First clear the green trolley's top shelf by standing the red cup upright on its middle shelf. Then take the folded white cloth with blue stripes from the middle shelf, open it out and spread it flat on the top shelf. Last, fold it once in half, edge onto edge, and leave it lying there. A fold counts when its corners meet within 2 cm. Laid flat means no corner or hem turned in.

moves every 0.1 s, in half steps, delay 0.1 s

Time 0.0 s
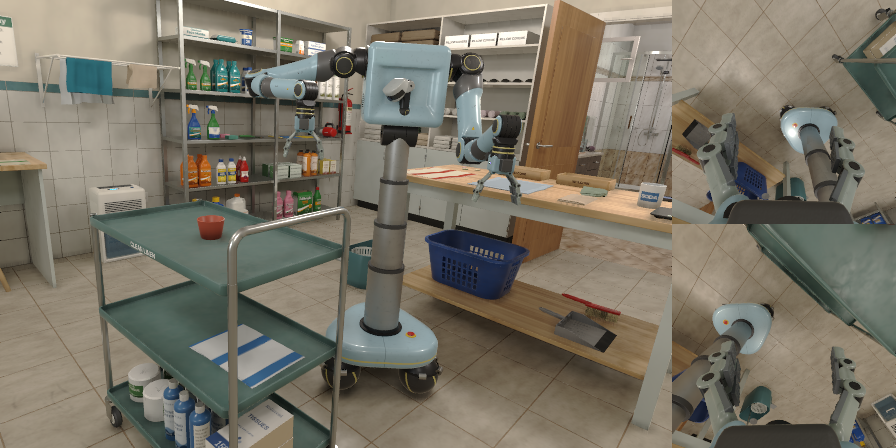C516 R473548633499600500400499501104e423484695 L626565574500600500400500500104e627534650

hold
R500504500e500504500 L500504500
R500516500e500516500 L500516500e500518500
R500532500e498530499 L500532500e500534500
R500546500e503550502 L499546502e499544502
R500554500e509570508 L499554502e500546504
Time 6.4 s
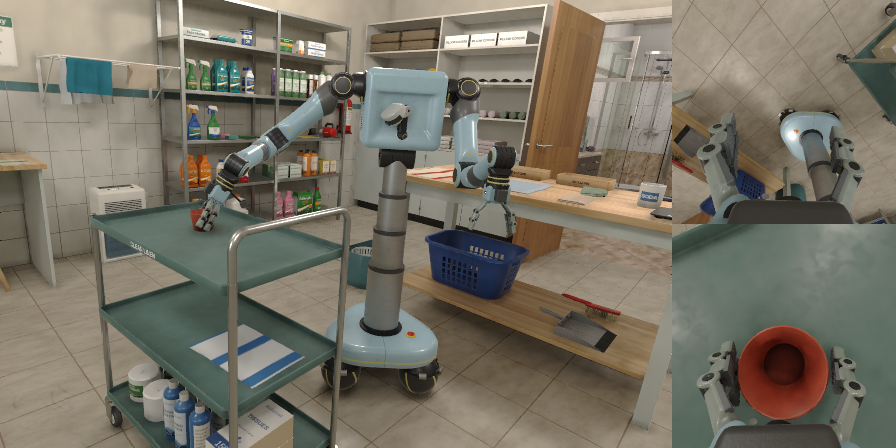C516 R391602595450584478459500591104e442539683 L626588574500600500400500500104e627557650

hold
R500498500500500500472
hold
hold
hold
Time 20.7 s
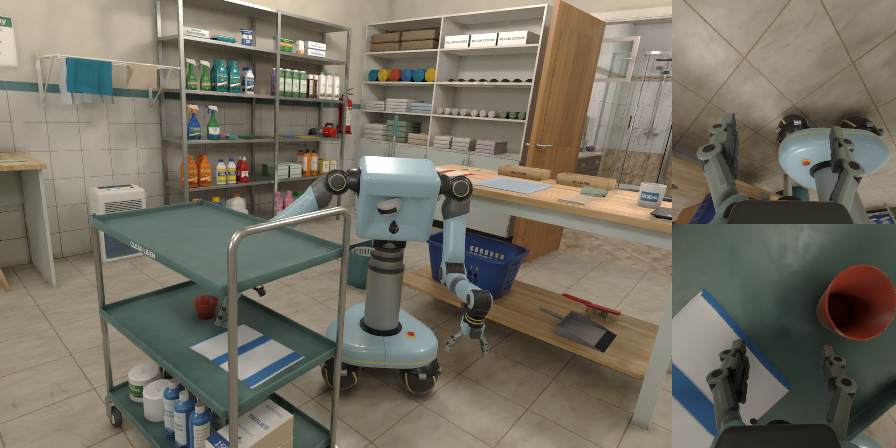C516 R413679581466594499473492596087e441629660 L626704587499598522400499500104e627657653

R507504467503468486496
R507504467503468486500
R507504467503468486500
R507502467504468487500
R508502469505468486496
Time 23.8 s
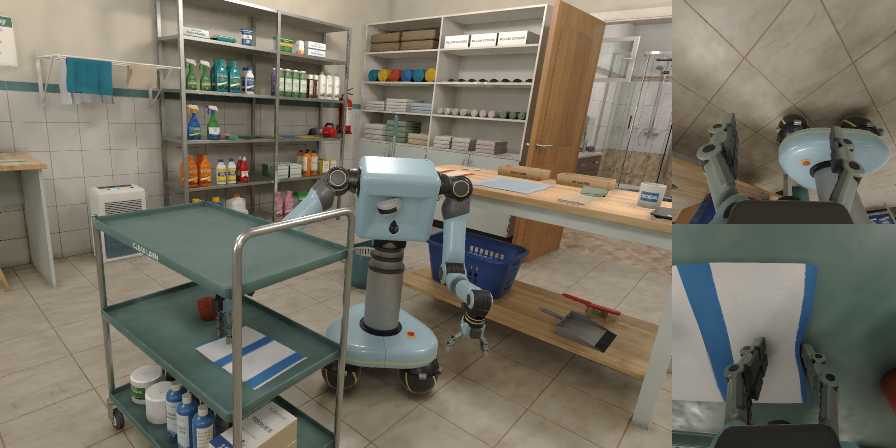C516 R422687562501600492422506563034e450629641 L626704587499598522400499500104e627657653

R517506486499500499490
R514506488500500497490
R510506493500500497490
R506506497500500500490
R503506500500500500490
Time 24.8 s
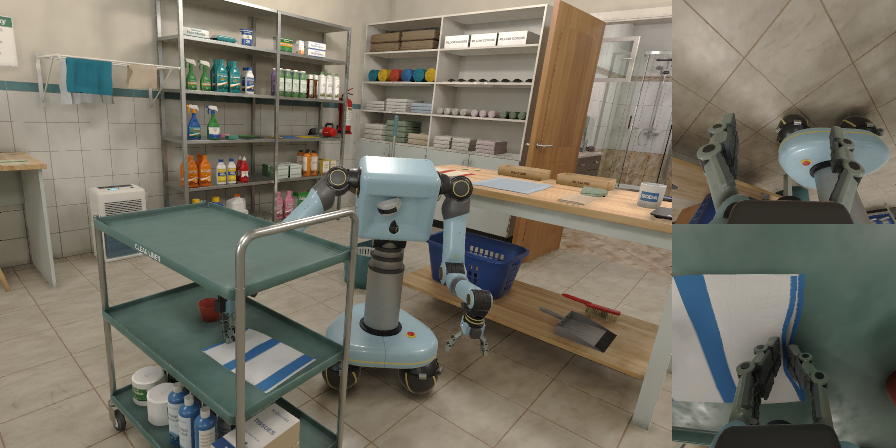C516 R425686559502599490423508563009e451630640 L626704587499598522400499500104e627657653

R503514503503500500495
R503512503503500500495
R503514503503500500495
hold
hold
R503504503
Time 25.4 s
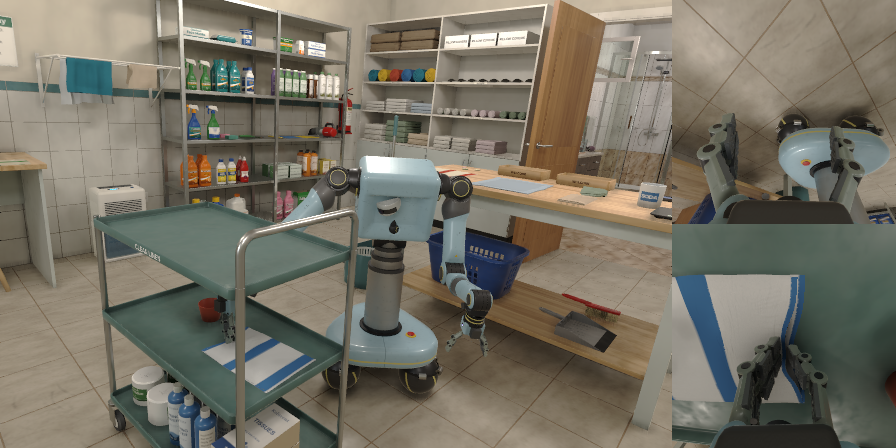C516 R425686559503599490423508563008e451629639 L626704587499598522400499500104e627657653

R503492506501502501500
R506488508500508503500
R509486511500518503500
R510490513499528504500
R513496515496534504500
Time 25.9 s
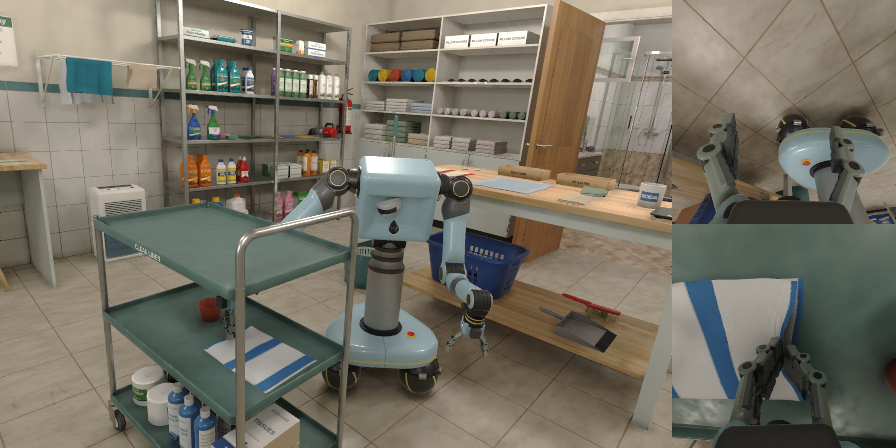C516 R426682561500599489429508570003e450630644 L626704587499597522400499500104e627657653

R514498517494536506490
R516498518494536506500
R520498520496536504500
R524496521494534503500
R526494522490534502500
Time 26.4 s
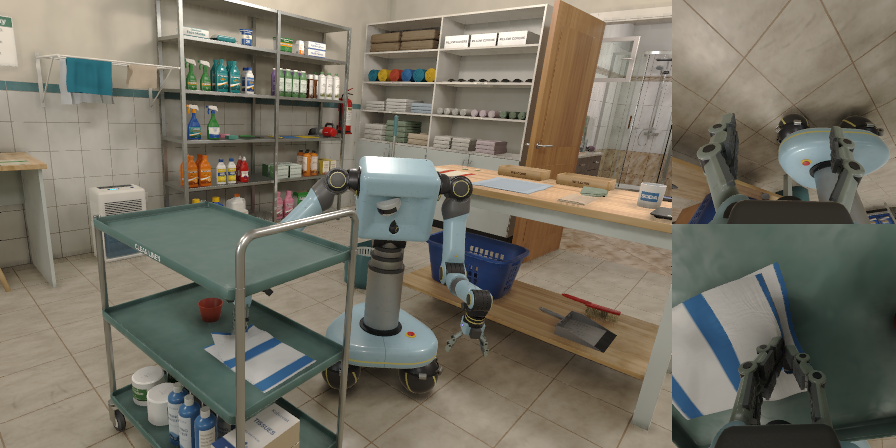C516 R430682565491599486453509588002e449633651 L626704587499597522400499500104e627657653

R527494524487534499500
R531492525486532497500
R534492528484532496500
R536492529484534496500
R537492528487534496500
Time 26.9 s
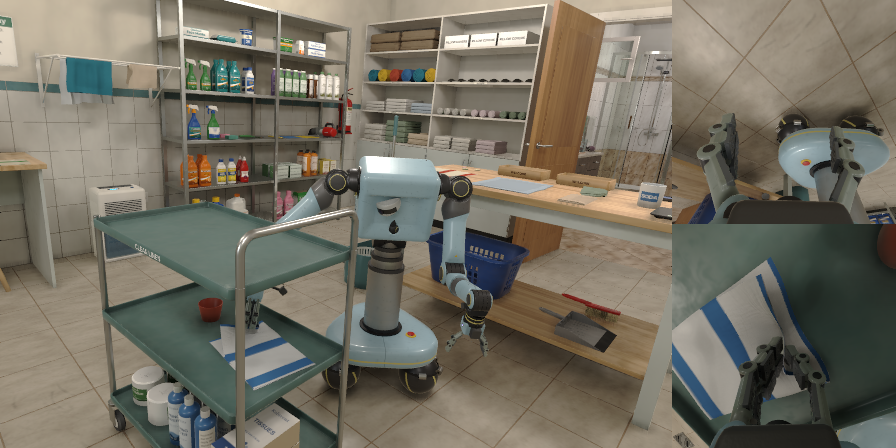C516 R439679572485596476485522596002e444633666 L626704587499597522400499500104e627657653

R539492529487532496500
R541490532486532495500
R547488535486532495500
R554488539487532493500
R557488542487532493500
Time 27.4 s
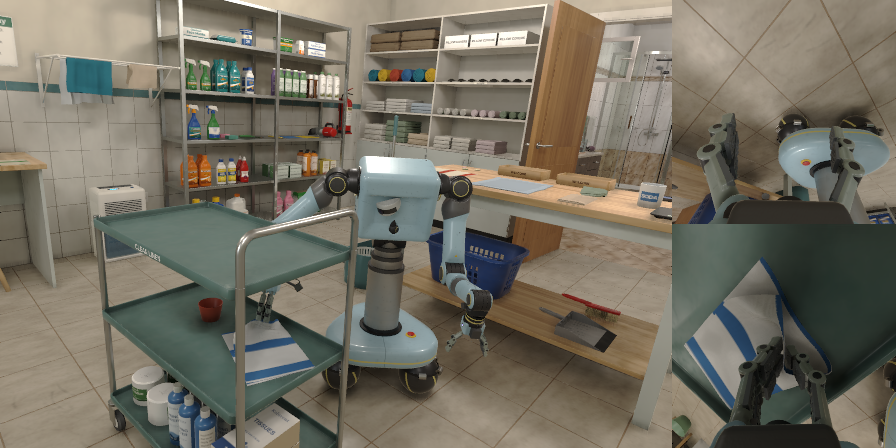C516 R450677580480593469512534593002e443633674 L626704587499597522400499500104e627657653

R557488542487530493500
R557488542489528492500
R557490542490526490500
R557492544491522492500
R557494544496518493500
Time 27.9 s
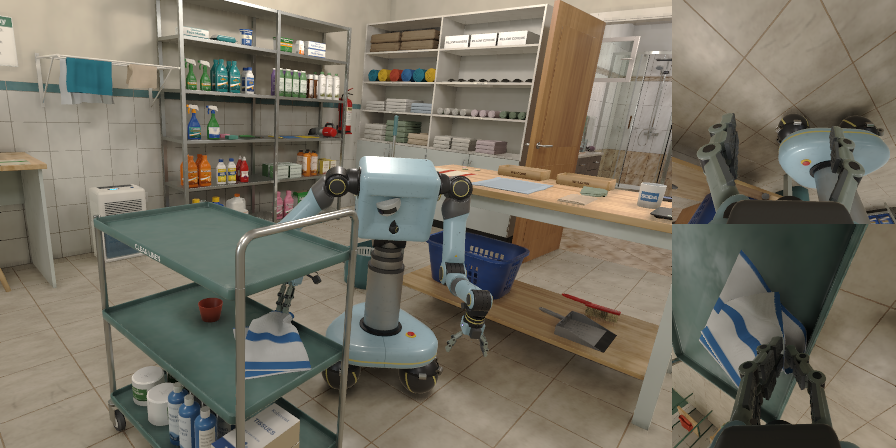C516 R467674592478590463541543581002e452641686 L626704587499597522400499500104e627657653

R557496544497516492500
R556496543497516492500
R547496537496514493500
R537496528497510494500
R520498514500506497500
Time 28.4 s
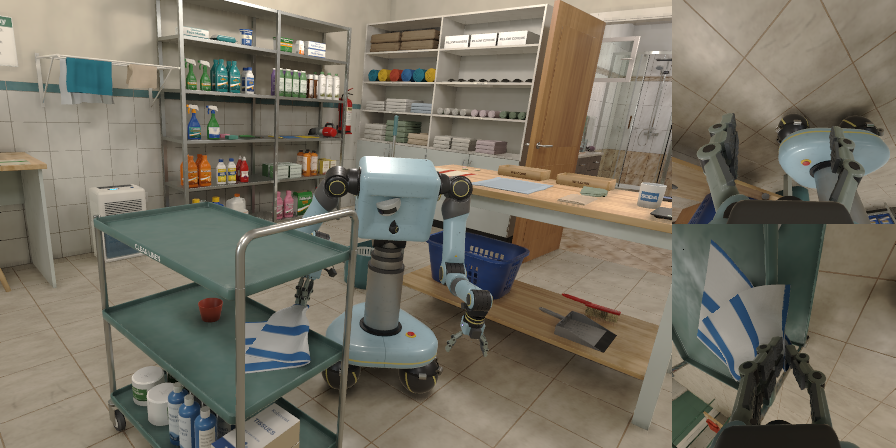C516 R481672603479590463554543572002e472651696 L626704587499597522400499500104e627657653

hold
hold
hold
R500500500
hold
R501502501
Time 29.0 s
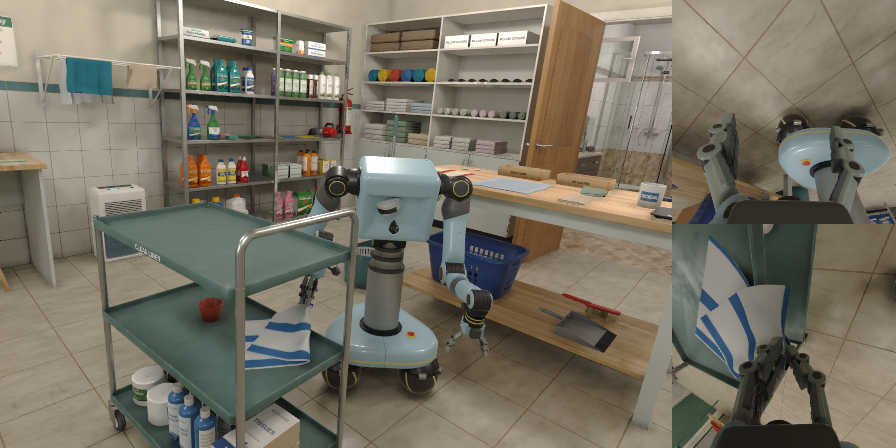C516 R483672604479591463556542571002e475652696 L626704587499597522400499500104e627657653

hold
hold
R500500500
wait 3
R493500499490496504500
R486498497482492510500
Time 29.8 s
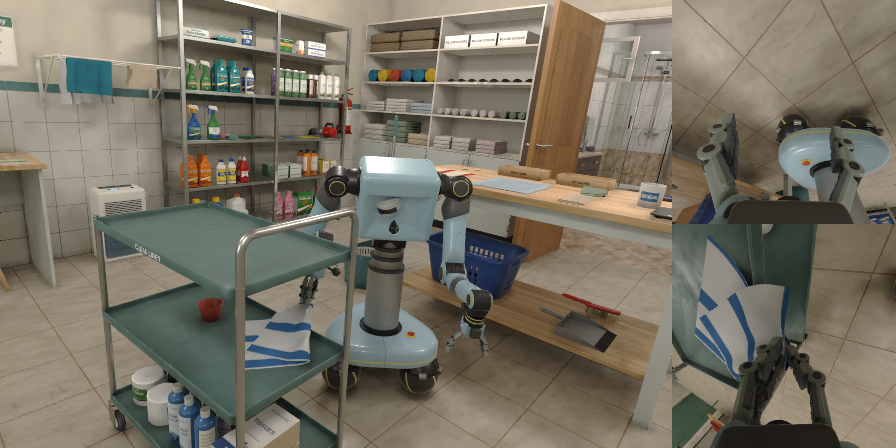C516 R483673604478590462555543571002e474651698 L626704587499597522400499500104e627657653

R482498499479490513500
R480498497479490513500
R477500498486488512500
R475500500493486513500
R472502500499484513500
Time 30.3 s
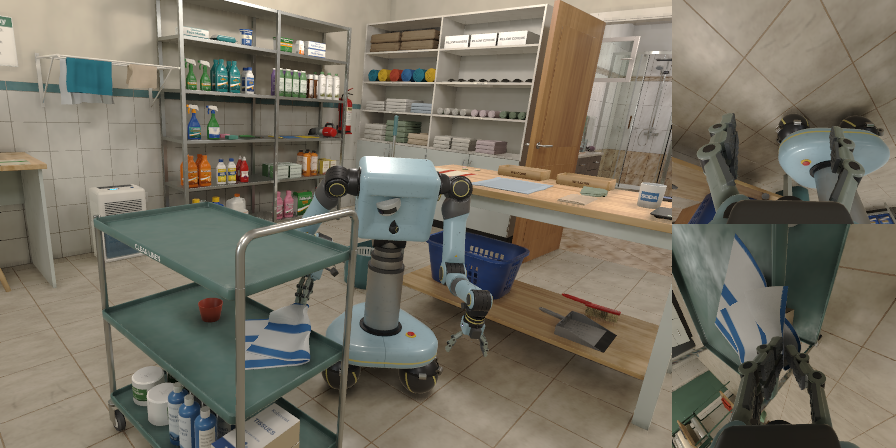C516 R478673604474580447542559569002e464643707 L626704587499597522400499500104e627657653

R472502500500484514500
R470502499500484514500
R470500499499484516500
R472500500499486516500
R472502500500486514500
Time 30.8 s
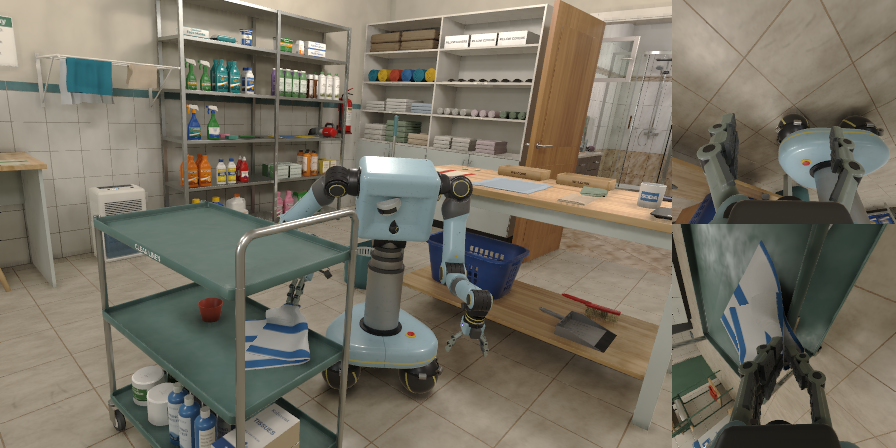C516 R470673603472576442523564573002e448630707 L626704587499597522400499500104e627657653

R470502499502486516500
R470502499502486516500
R473500499502486516500
R472502498502486516500
R470504496502486516500
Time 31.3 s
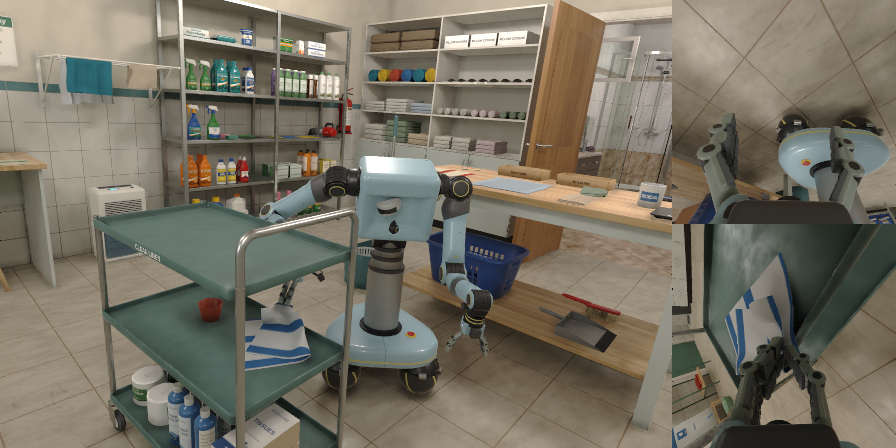C516 R462674603469573439504565576002e436616703 L626704587499597522400499500104e627657653

R472502495502486516500
R473502496504486515500
R472502495504486515500
R472504495504486515500
R472506492506486514500
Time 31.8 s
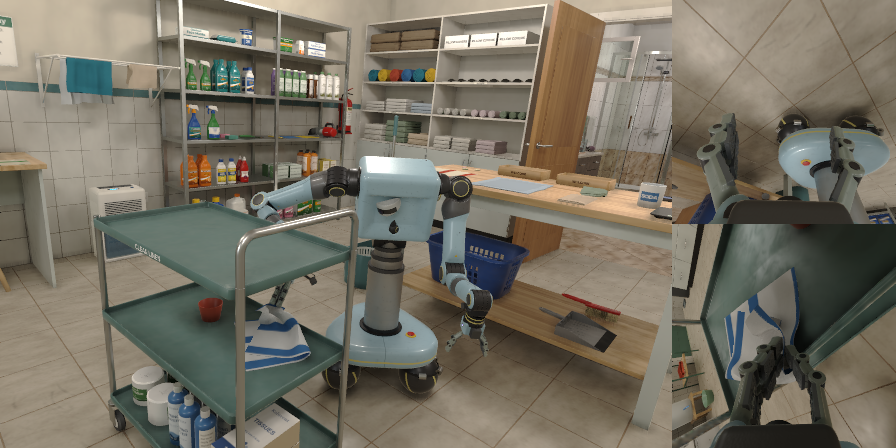C516 R454675601467570437484562577002e428604696 L626704587499598522400499500104e627657653

R472506492507488513500
R470504491506488514500
R473504490506488514500
R474504489506488514500
R474504489506488514500
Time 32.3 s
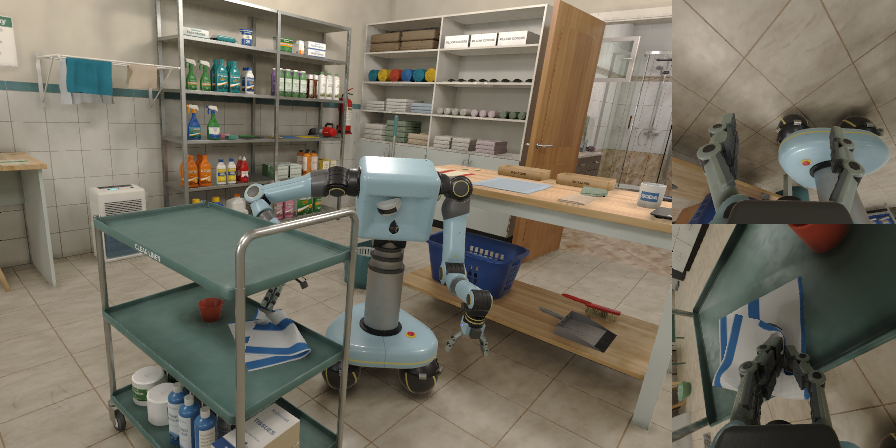C516 R447676599466570437469555577002e424598690 L626704587499598522400499500104e627657653

R474506489507486513500
R469510483512482514500
R463512478516480515500
R467510479517482511500
R477508483516486504500
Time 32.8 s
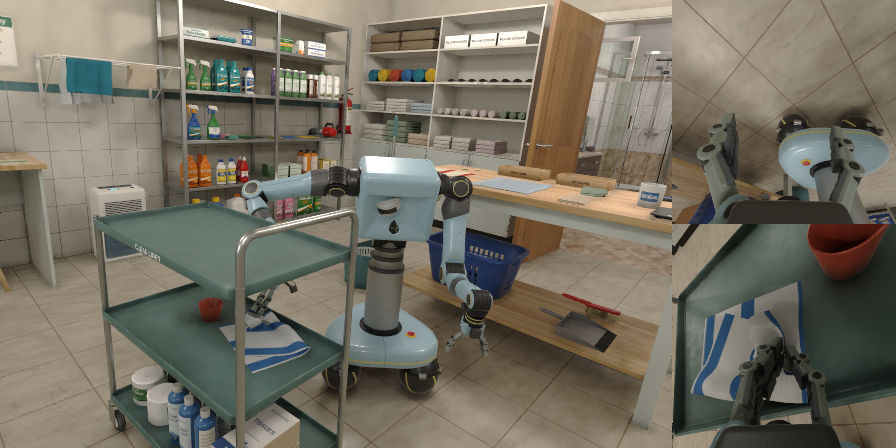C516 R438679594467572439450541576002e422592684 L626704587499598522400499500104e627657653

R481508488516486501500
R481508488518486501500
R479510485523486500500
R480508483520486497500
R490504490511490497500
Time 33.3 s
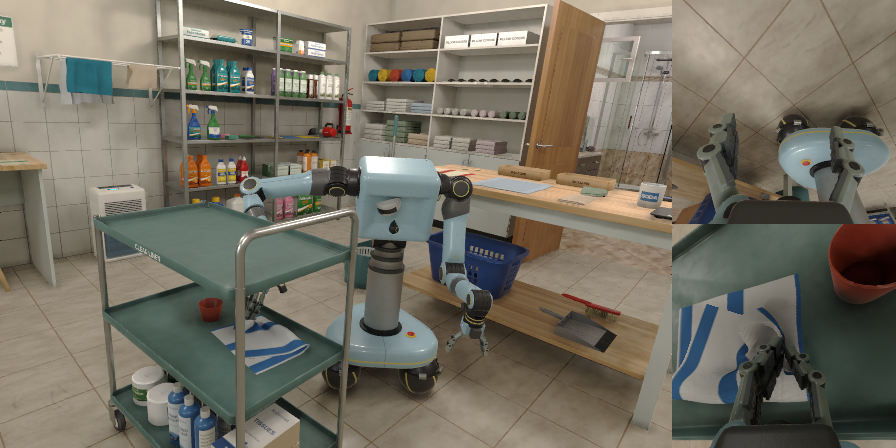C516 R432682590474582449440527575002e422591680 L626704587499598522400499500104e627657653

hold
R499500501501500501500
hold
hold
hold
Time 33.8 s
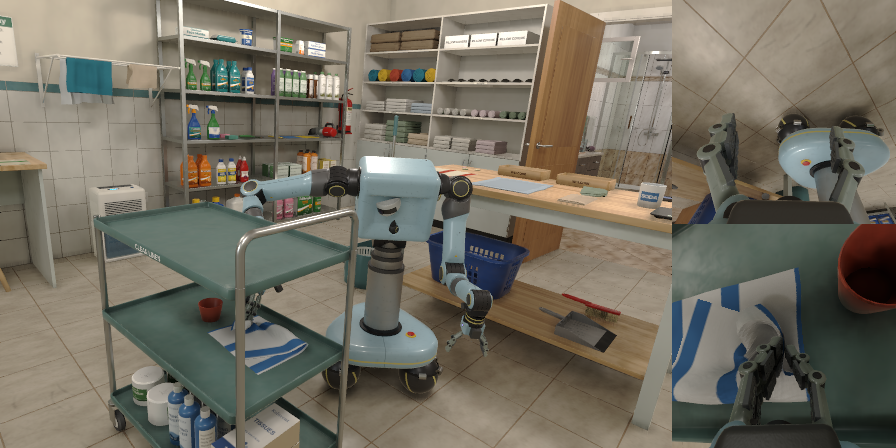C516 R431682589476584451438525574002e422592681 L626704587499597522400499500104e627657653

hold
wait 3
R496500507504506504500
R492502514509512508500
R489504520511518511500
R486506523514522511500
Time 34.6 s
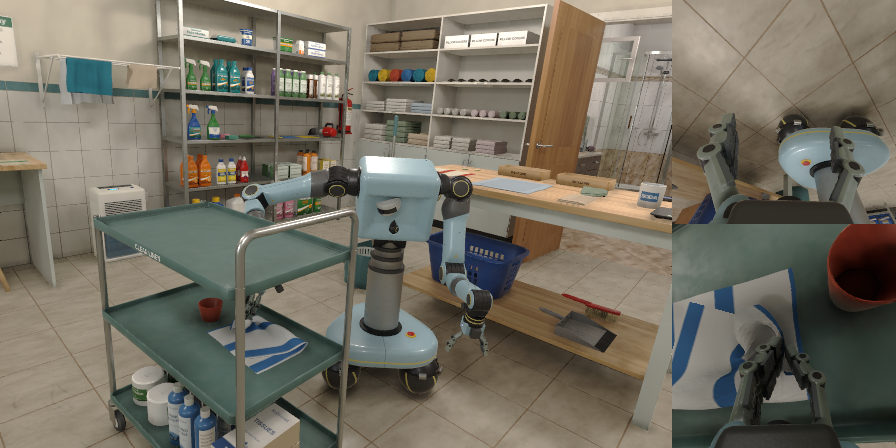C516 R430683591468585458443518580002e425601684 L626704587499597522400499500104e627657653

R486508526516524512500
R486508526517522514500
R489508523514520511500
R490508519510516510500
R493508513507510507500
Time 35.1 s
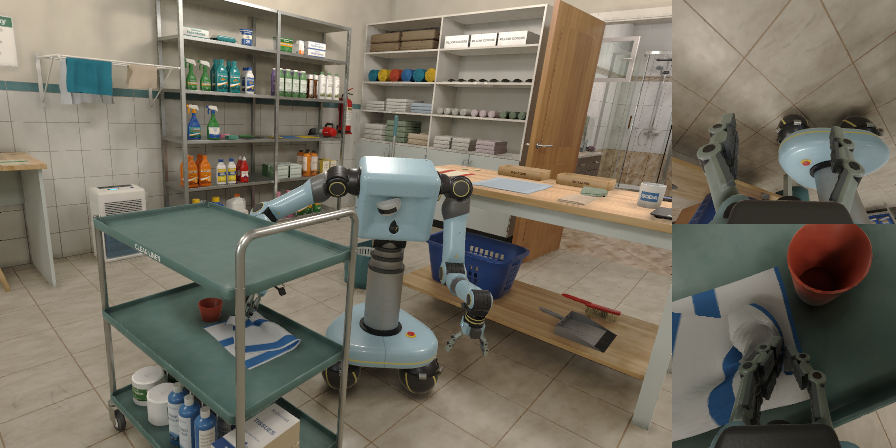C516 R427684597454585476458503591003e433618686 L626704587499598522400499500104e627657653

hold
hold
hold
R497502503500500500512
R497498503500500500527
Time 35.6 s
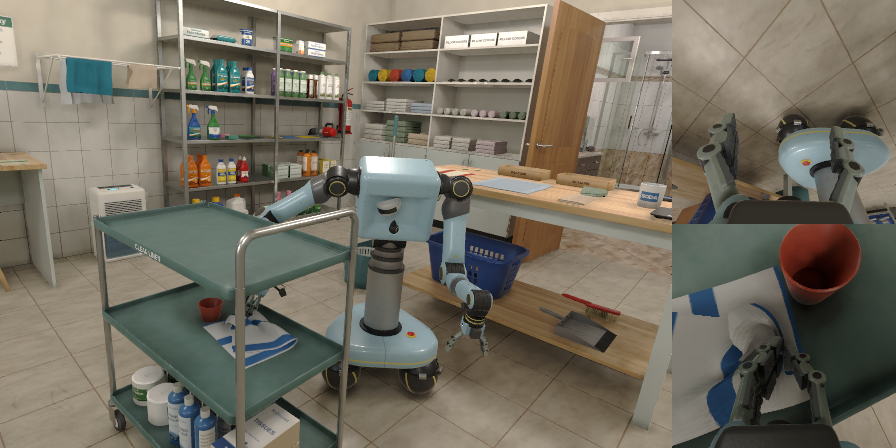C516 R427684598452585478459501591004e434620686 L626704587499597522400499500104e627657653

R497494503
R500488500501500501500
R507476496506494500500
R513462490510486498505
R517460480511478500500
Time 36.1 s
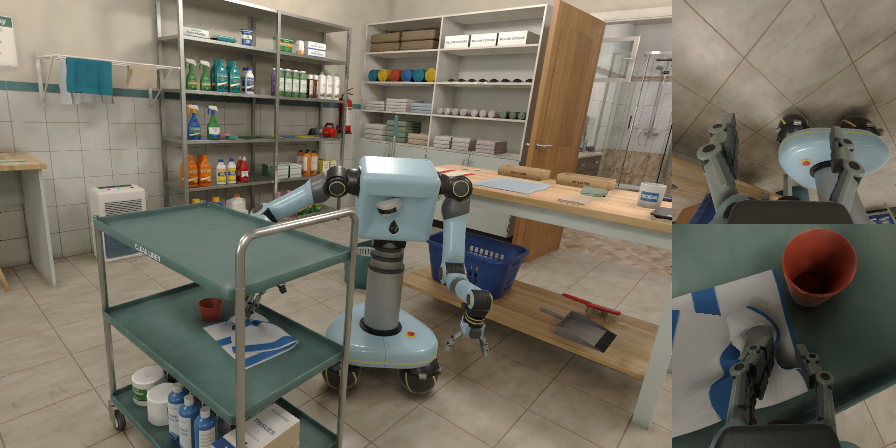C516 R428679597454586479455498589035e431615684 L626704587499598522400499500104e627657653

R518470473513472501510
R517484469513470501500
R515492467511468503514
R514498466510468504500
R515500464510468504513
